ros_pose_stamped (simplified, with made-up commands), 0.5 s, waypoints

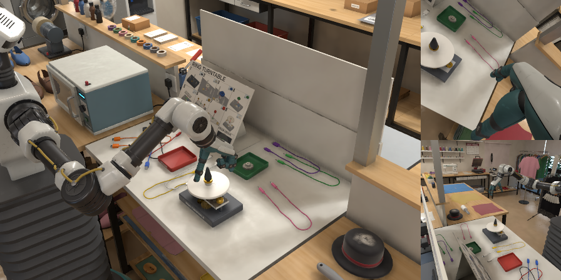R 411 -545 1181, -16 -1 -99, 98 14 -16, 96, tips 15 -12 123, 23 106 124, 6 106 125, -10 40 66, -21 39 60. Camera -87 -1423 1955, 41 73 -55, 86 -51 -5
pose: {position: {x: 0.4108, y: -0.5448, z: 1.1810}, orientation: {x: -0.655, y: -0.752, z: 0.058, w: 0.056}}
gripper: {position: 0.0960}
thumb: {thumb_x: 0.0151, thumb_y: -0.0123, thumb_z: 0.1230}
index: {index_x: 0.0232, index_y: 0.1055, index_z: 0.1243}
middle: {middle_x: 0.0061, middle_y: 0.1063, middle_z: 0.1253}
ring: {ring_x: -0.0102, ring_y: 0.0399, ring_z: 0.0663}
little: {little_x: -0.0211, little_y: 0.0390, little_z: 0.0598}

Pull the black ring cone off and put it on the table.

pose: {position: {x: 0.4894, y: -0.4125, z: 1.0982}, orientation: {x: -0.636, y: -0.770, z: 0.038, w: 0.021}}
thumb: {thumb_x: 0.0149, thumb_y: -0.0120, thumb_z: 0.1231}
index: {index_x: 0.0231, index_y: 0.1056, index_z: 0.1242}
middle: {middle_x: 0.0059, middle_y: 0.1063, middle_z: 0.1253}
ring: {ring_x: -0.0103, ring_y: 0.0402, ring_z: 0.0661}
little: {little_x: -0.0214, little_y: 0.0391, little_z: 0.0601}
